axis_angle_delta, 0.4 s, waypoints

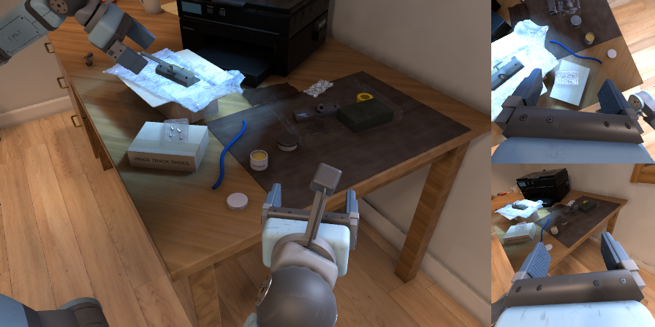R 571 -178 250, 68 72 -15, 73 -68 5, 86. L 521 352 281, 64 -28 -72, -49 -87 -10, 94. Camera 316 -464 627, 37 68 -63, 86 -50 -3

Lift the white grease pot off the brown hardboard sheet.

right position: 4.8 6.2 -5.4; rotation: 0.54 -0.21 0.82 10.2; gripper: 8.1
left position: 5.1 -5.1 -2.4; rotation: 0.57 0.69 0.44 25.9
